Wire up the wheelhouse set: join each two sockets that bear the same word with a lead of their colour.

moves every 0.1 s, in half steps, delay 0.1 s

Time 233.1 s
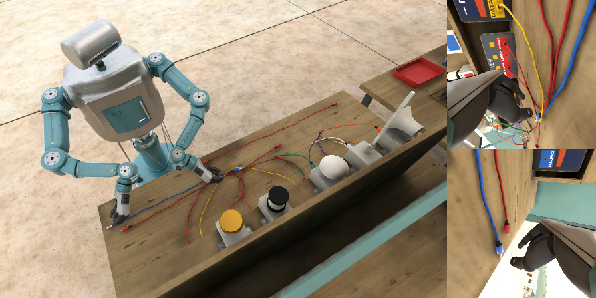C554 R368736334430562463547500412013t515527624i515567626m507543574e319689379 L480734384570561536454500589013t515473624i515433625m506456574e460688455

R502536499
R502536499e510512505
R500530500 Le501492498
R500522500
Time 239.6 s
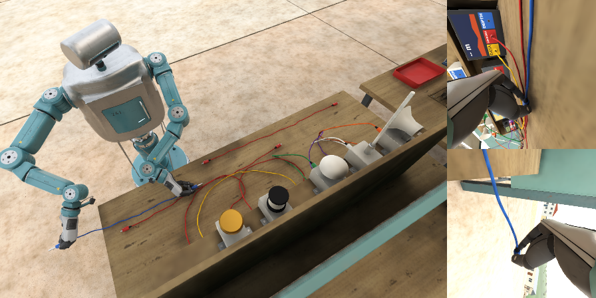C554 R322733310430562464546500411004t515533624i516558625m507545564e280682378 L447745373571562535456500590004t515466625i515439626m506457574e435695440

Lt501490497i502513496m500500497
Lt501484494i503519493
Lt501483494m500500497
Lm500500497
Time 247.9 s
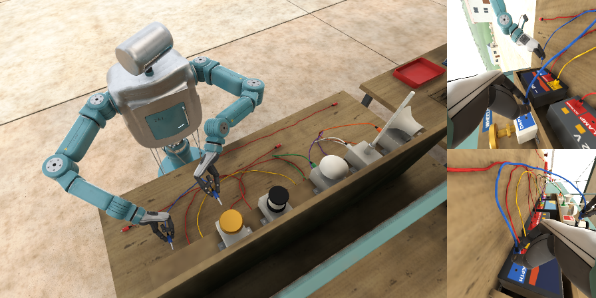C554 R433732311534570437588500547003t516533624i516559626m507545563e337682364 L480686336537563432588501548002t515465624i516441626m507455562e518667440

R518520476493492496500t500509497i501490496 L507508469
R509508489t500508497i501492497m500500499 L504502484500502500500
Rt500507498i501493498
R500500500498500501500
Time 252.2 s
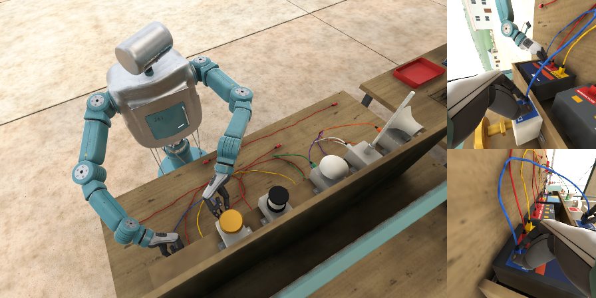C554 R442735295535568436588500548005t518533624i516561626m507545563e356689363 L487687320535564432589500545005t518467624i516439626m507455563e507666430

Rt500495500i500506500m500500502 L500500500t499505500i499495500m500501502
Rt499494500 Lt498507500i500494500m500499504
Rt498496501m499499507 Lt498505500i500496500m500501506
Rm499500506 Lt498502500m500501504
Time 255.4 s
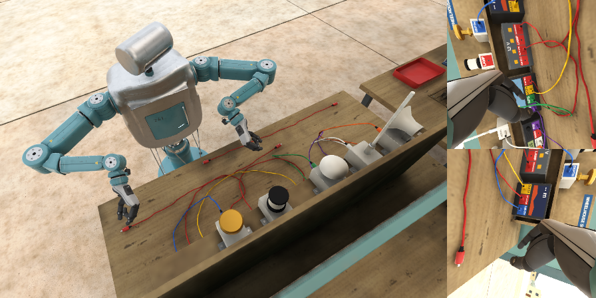C554 R389714327458564435584501446013t516527625i515566626m506543574e316674373 L531710408578563503497500600013t516473624i515434625m506457574e539674487

R472510504499534502500 L577530563499464498500
R471514502498534501500 L575532561499464498500
R473518502498532501500 L571536556500466500500
R479532500498532501500 L557544546502466499500
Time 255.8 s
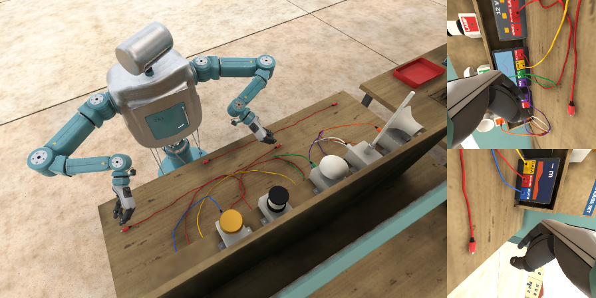C554 R382717328443563447569500427013t516527625i515566626m506543574e320676370 L546717422575562522472500596013t516473624i515434625m506457574e539676498

R485548500498532501500e537520483 L541554532502466499500e499512490
R493564498499530502500 L523564514499468498500e500516466
R499570496501528502500 L512566505499470498500e497526455
R501558498500522500500 L504554501500478500500
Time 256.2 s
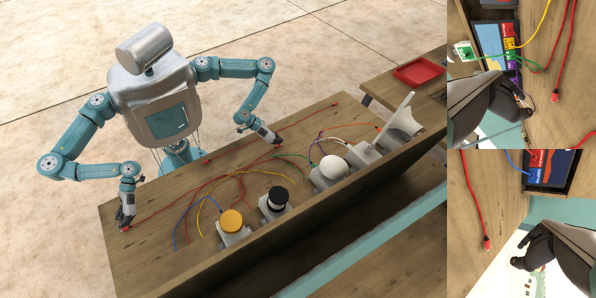C554 R380729328432562460551501414013t516527625i515566626m506543574e329682367 L552729427568562540450500586013t516473624i515434625m506457574e538680493

R500538500500514500500 L502536499500486500500
R500518500500506500500 L499516498
L498506499500498500500
L500500500
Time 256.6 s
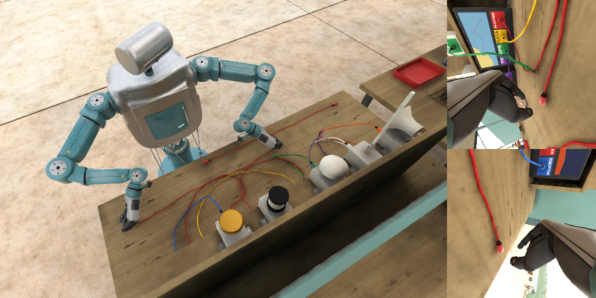C554 R380734328430562465545500411013t516527625i515566626m506543574e332685367 L552734427565562544444500583013t516473624i515434625m506457574e538682489

hold
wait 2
R500510500 L500510500
R500522500500502500500 L500520500
R501532502 L501530502
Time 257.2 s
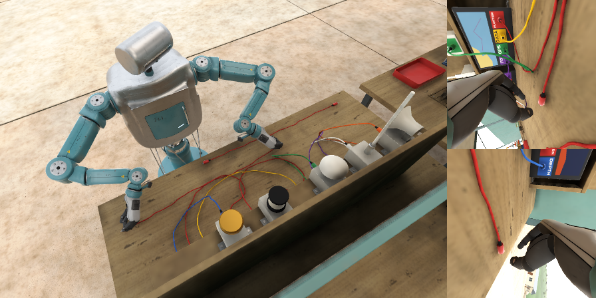C554 R380736328429562465545500411013t516527625i515566626m506543574e332686367 L553736427565562544444500583013t516473624i515434625m506457574e538683489

R501536502 L502536501
R501536502 L500536500500502500500
R502530499 L500530500
R500522500 L500522500
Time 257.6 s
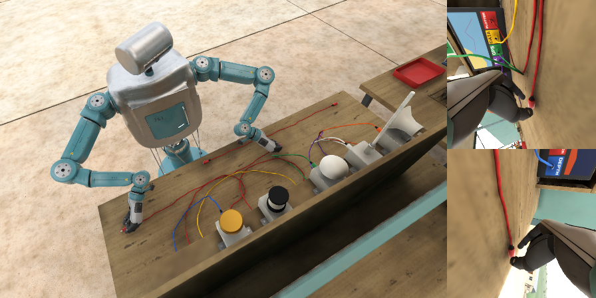C554 R380743329429562465544500410013t516527625i515566626m506543574e334690367 L553743428566561544444500583013t516473624i515434625m506457574e537686488

R500514500 L500514500
R500508500 L500508500
hold
hold
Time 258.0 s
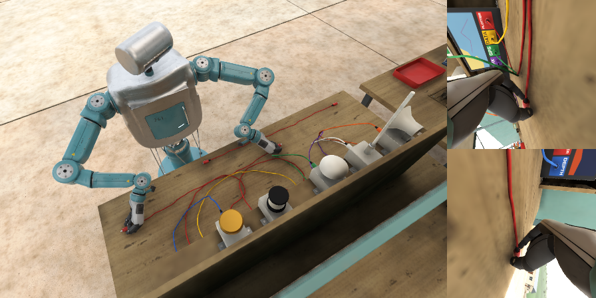C554 R380745329429562465544500410013t515527624i515566626m506543574e334691367 L553745428566562544445500583013t515473624i515434625m506457574e537687488

Rt500503500i501496500 Lt500497500i500502500
Rt500505500i501493500 Lt500495500i500504500
Rt500505500 Lt500495500
Rt500505500i501493500 Lt500495500i500504500
Rt500505500i501493500 Lt500496500i500504500
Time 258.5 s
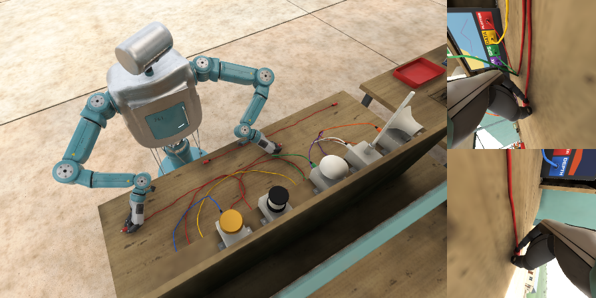C554 R380745329429562465544500410005t515532625i516561626m506543574e334691367 L553745428566562544445500583007t515468624i516437625m506457574e537687488

Rt500501500i500497499 Lt500496500i500504500
Rt500507498i501492497m500500499 Lt500500499
Rt501512495i502487494m500500497 Lt501495498i501505498m500500499
Rt501509497i501491497 Lt501489496i502510496m500500497
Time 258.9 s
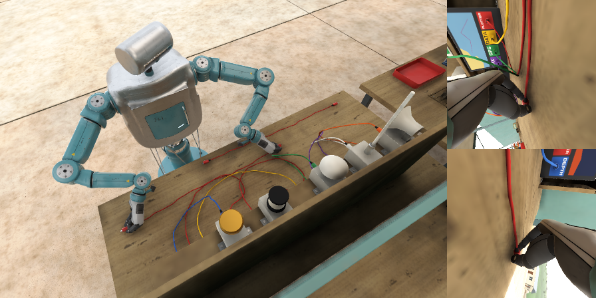C554 R380745328429562465544500410003t515532625i516558626m506543574e334691367 L553745428566562544445500583004t515467624i516439626m506457574e537687488

Rt501507498i501493498m500500497 Lt501484495i502514495
Ri501494498m500500497 Lm500500497
Rm500500497 Lm500500497
Rm500500497 Lm500500497
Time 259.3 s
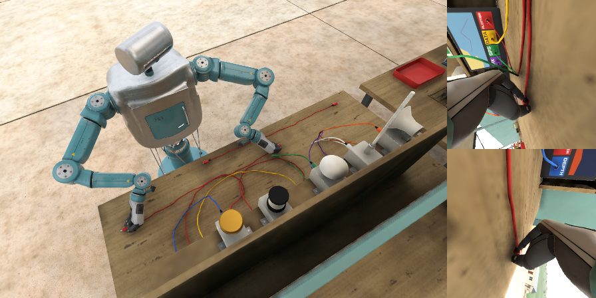C554 R380745329429562465544500410003t515532624i516558626m506544570e334691367 L553745428566562544445500583002t515465624i516440625m506456571e537687488

Lt502486495m500500497
Rm500500497
R500498500 L500498500m500500497
R500488500 L499488498
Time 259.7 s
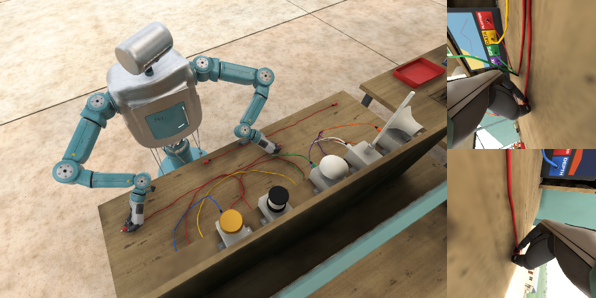C554 R380745329429562465544500410003t515533624i516558625m507544566e334690367 L553745428566562544445500583002t515465624i516440625m506456568e537687488

R500474500m500501498 L498474499500502500500m500500497
R501452502498496501500 L497452497500506500500
R501432502498490501500e480464497 L494432493500510500500m500499497
R503420503500484500500e471454500 L488420487500516500500
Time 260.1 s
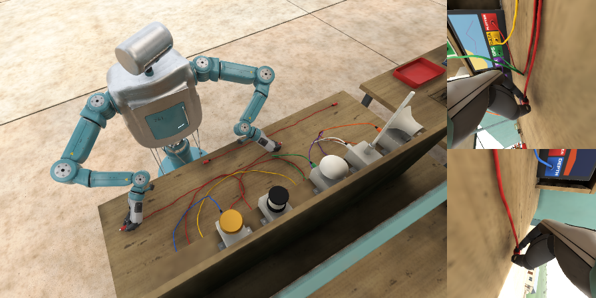C554 R380738329430561463546500411004t515533624i516558625m507545564e331686367 L552738427567562542447500585002t515465624i516440625m506456565e538683490

R501416504500478500500e464454506 L485416484500522500500
R502414506500472500500 L482414480500528500500
R502414506500470500500 L479414477500532500500
R504414505500468500500 L479414477500534500500
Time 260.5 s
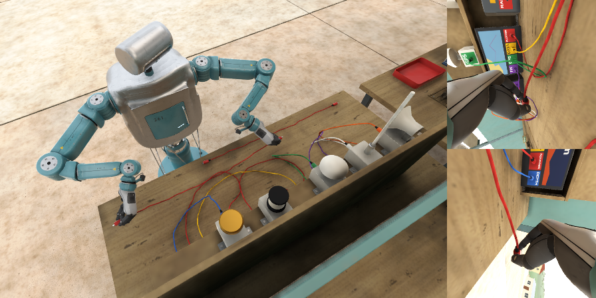C554 R381720329438561451561500421004t515533624i516558625m507545564e323677369 L549720423573562529463500593002t515465624i516440625m506455563e539676495

R504414505500468500500 L479414477500534500500e501464525
R504416505500470500500 L479416477500532500500
R501422504500472500500t501508498i501493498m500500499 L481424479500530500500
R501442502500478500500t501507498 L487442483500524500500
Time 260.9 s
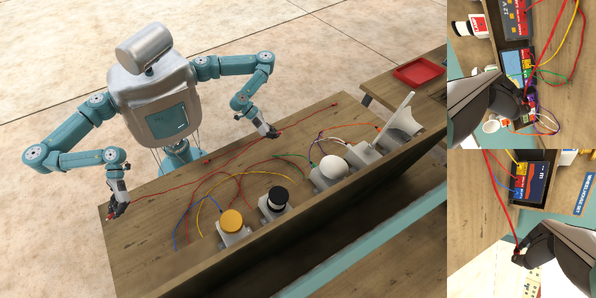C554 R382702330451561439578500437004t515533624i516558625m507545564e313670374 L545702417578562510487500599002t515465624i516440625m506455563e539670500

R500462500500486500500 L493462490500514500500
R502482499500492500500 L496484495500506500500
hold
R500500500t500507498 L500500500
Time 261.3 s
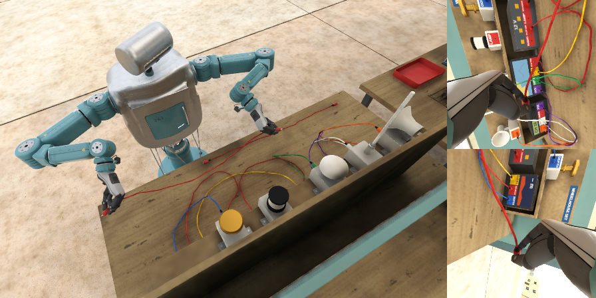C554 R382695330457561434584500445004t516533624i516558626m507545563e311668376 L543695415579561503496500600002t515465624i516440625m506455563e539669501

L500500500500500500500
hold
hold
hold
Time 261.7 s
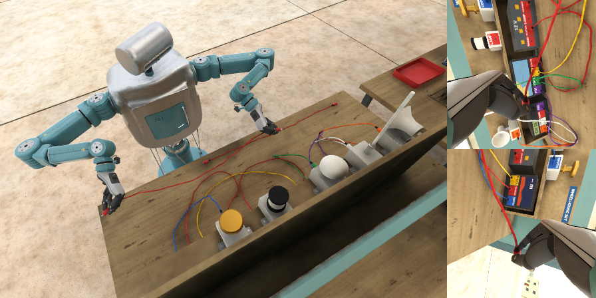C554 R382695330457561434584500445004t515533624i516558626m507545563e311668376 L543695415579561503496500600002t515465624i516440625m506455563e539669501

hold
hold
hold
hold
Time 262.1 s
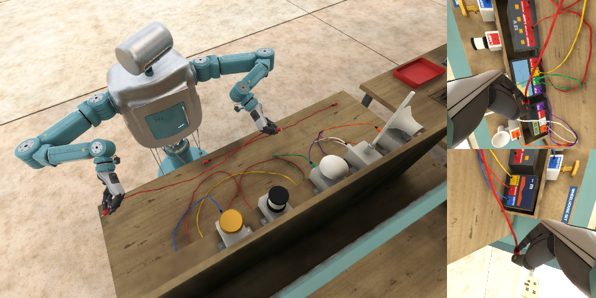C554 R382695330457561434583500445004t515533624i516558626m507545563e311668376 L543695415579561503496500600002t515465624i516440625m506455563e539669501

hold
hold
hold
B500503500
B501511500
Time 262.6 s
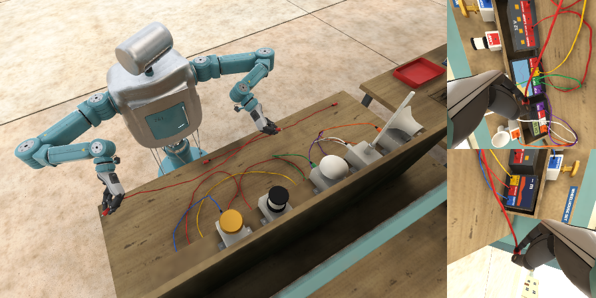C554 R382695330457561434583500445004t515533624i516558626m507545563e311668377 L543695415579561503496500600002t515465624i516440625m506455563e539669501

B502522500
B503534500
B504544501
B504552501
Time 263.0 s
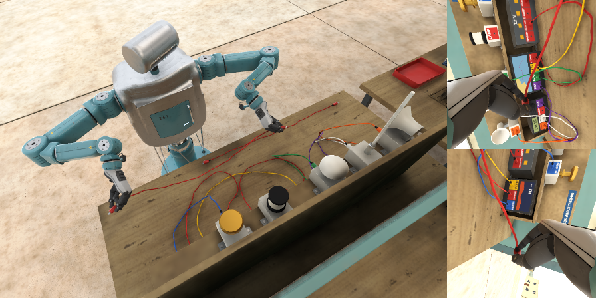C554 R393695334457562434584499445004t515533624i516558626m507545563e324668382 L553695419579561503496500600002t515465624i516440625m506455563e552669506

B505558500
B506562500
B506564501
B506565501
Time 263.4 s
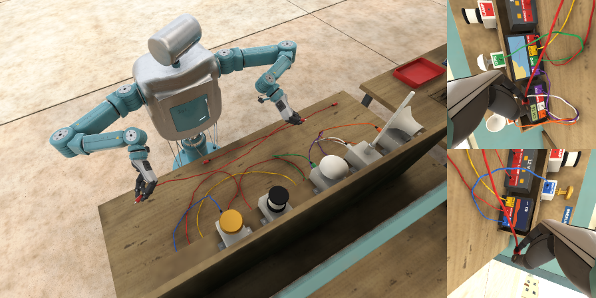C554 R417695344457561434584500445004t515533624i516558626m507545563e349668392 L578695429579561503496500600002t515465624i516440625m506455563e576669517

B505564500
B505560500
B505554501
B504547501
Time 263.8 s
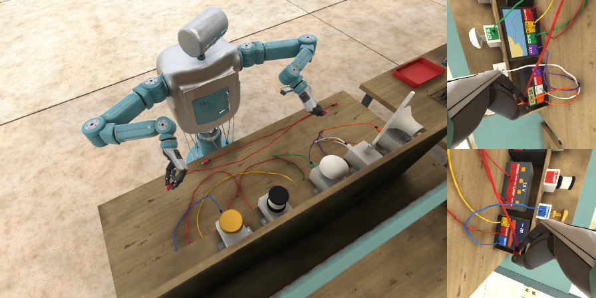C554 R443695355457561434584500445004t515533624i516558626m507545563e373668402 L603695440579562503496500600002t515465624i516440625m506455563e601669528

B503539500
B503529500
B502517500
B501507500
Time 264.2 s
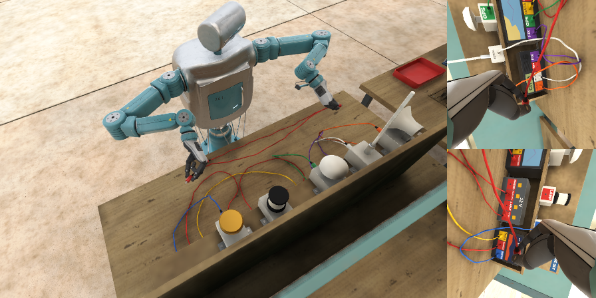C554 R458695361457561434584500445004t515533624i516558626m507545563e386668407 L618695447579562503496500600002t515465624i516440625m506455563e613669533

hold
hold
hold
hold
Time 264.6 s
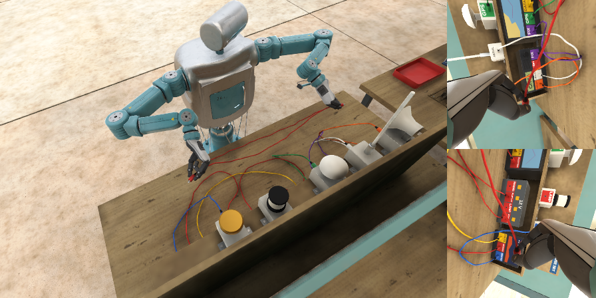C554 R458695361457561434584500445004t515533624i516558626m507545563e386668407 L618695447579561503496500600002t515465624i516440625m506455563e613669533

hold
R509500503500496500500 L496500499500504500500
R521500508500490500500 L491500497500512500500
R540500515502480499500 L485500492500522500500
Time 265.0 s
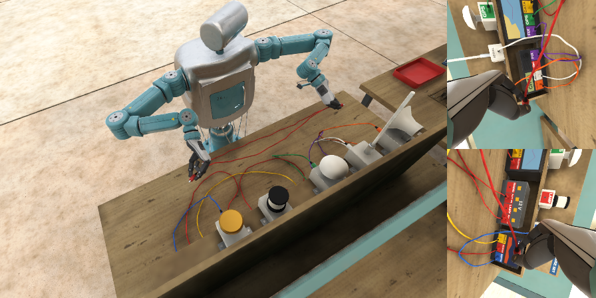C554 R460695362459561432585500448004t515533624i516558626m507545563e387668407 L617695446579561500500500600002t515465624i516440625m506455563e613669534

R554500521502472499500 L482500489501528502500
R564500525502468499500 L478500488501534502500
R568500524502468499500 L477500486500536500500
R567500528502468499500 L475500487500536500500
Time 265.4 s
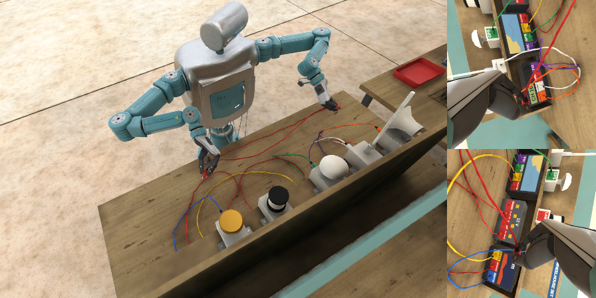C554 R474695367475562426595500468004t515533624i516558626m507545563e391669404 L613695443577562482523500597002t515465624i516440625m506455563e612669540

R564500531502466499500 L474500489501536502500
R563500536502466499500e521494487 L473500493501536502500
R561498536502466499500e526492488 L473500493501536502500
R559500537502466501500e526496488 L475500493501536502500
